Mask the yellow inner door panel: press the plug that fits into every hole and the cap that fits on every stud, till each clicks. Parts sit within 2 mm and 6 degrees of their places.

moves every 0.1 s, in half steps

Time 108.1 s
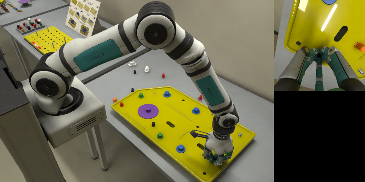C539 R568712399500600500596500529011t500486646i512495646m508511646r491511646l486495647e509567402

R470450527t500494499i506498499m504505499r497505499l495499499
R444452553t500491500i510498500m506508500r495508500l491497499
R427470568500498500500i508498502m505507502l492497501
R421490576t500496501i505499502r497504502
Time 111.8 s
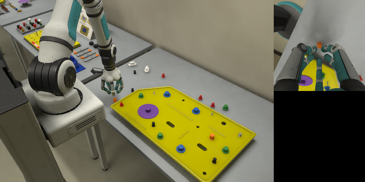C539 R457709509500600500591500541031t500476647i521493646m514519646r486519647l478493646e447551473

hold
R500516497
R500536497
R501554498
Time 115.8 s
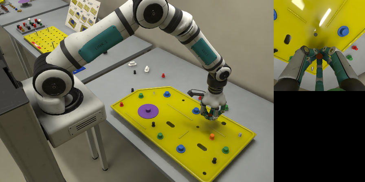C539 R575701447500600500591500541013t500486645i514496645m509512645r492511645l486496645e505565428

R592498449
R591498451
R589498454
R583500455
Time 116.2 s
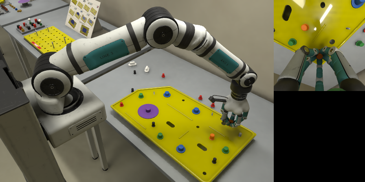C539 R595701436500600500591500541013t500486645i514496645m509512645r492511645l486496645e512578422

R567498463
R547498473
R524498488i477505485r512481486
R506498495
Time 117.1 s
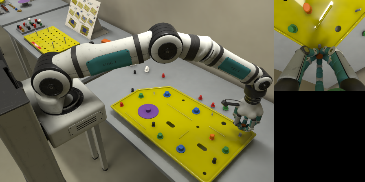C539 R605701431500600500591500541013t500486645i514496646m509512645r492511645l486495645e516590418

R495498504
hold
hold
hold
R497508498
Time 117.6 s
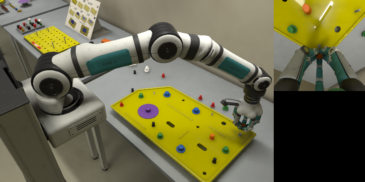C539 R604702432500600500591500541013t500486645i514496646m509512645r492511645l486495645e515589419

R496520499
R496528499
R498528499
R498524499
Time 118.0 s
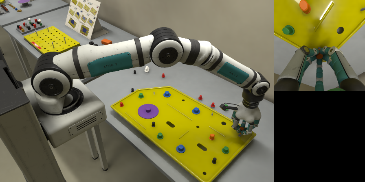C539 R604708432500600500591500541013t500486645i514496646m509512645r492511645l486495645e516594419

R497520500
R497518500i477506484m488486489
R496520499
R498520499
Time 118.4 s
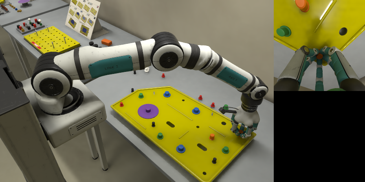C539 R604713432500600500591500541013t500486645i514496645m509512645r492511645l486495645e517597419

R498518499
R497516500
R496516499
hold
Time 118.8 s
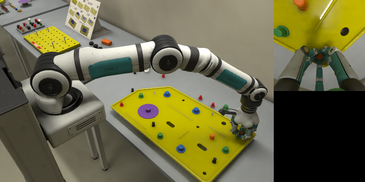C539 R604714432501600500591499541013t500486645i514496645m509512645r492511645l486495645e517600419

hold
R497508500t500507496i488503493m494493495r506490493l510505494
R496500499t500501500i499500500m500500501r501500500l501500500
R496498499t500499500i501500500m500501500r500501500l499500500
R497494500
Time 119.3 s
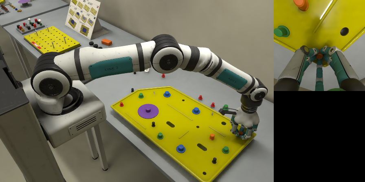C539 R604714432500600500591500541015t500484646i515495646m510513646r492512646l485495646e517599419

R496480499t500499499i500500499m500500499r500500499l500500499
R496464499i500500499m501501499r499500499l500500499
R498442499t500497499i503499499m502502499r499502499l498499499
R497432500i503499500m502502500r498502500
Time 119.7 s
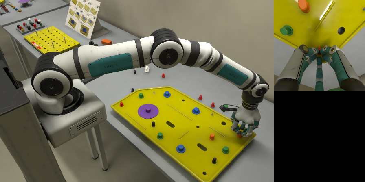C539 R604707432500600500591500541018t500483645i516495645m510514645r490513645l484495645e516593419

R497444500t500497501i504499501m502502501r497503501l496499501
R497466500i503499501m501502501r498503501
R498484499t500498501i502499501m501502501r498502501
Rl498500501
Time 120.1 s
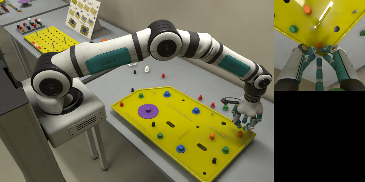C539 R604699432500600500591500541025t500479646i520494646m512517646r488517646l481494646e515587419

Rt500499501m501501501
R496498499
Rr500501500
hold
hold
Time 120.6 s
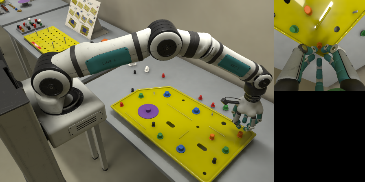C539 R604699432500600500591500541027t500478647i520494646m513518647r487518646l479494646e515587419

B506502502
B516505505
B526508508
B534510511
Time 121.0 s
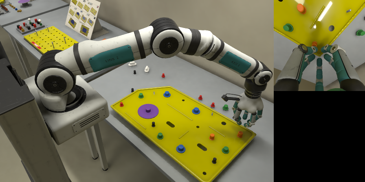C539 R607699439500600500591500542028t500478647i520494646m513518647r487518646l479494646e518588425

B538511512
B538511512
B534510511
B526508509
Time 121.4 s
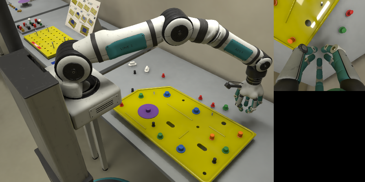C539 R615699460500600500589500545028t500478647i520494646m513518647r487518646l479494646e527587442

B516505506
hold
hold
hold
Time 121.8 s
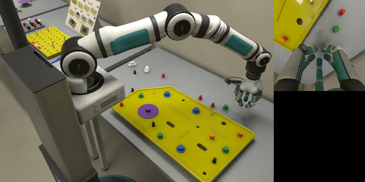C539 R617699466500600500589500546028t500478647i520494646m513518647r487518646l479494646e529586447

hold
hold
hold
hold
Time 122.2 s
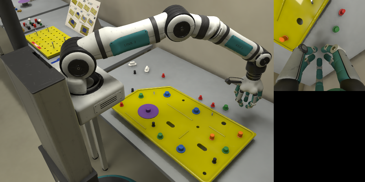C539 R617699465500600500589500546028t500478647i520494646m513518647r487518646l479494646e529587447

hold
R490504512t500498500i503499500m501502500r499502500l498499500
R480512530
R468522551
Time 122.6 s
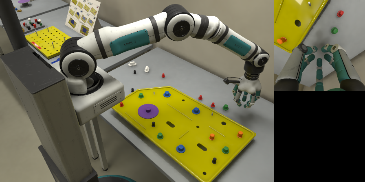C539 R615700468500600500589500546030t500477647i522493646m514519646r487519646l478493646e528587449

R459528565
R458530566
R463526560
R470520545
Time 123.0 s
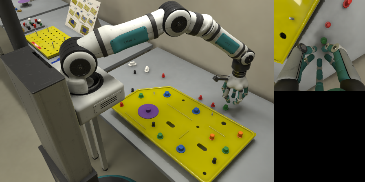C539 R607707482500600500589500546032t500476647i523493646m514520647r486520646l478493646e526587456

R480512530
R490504512
R496500502
hold
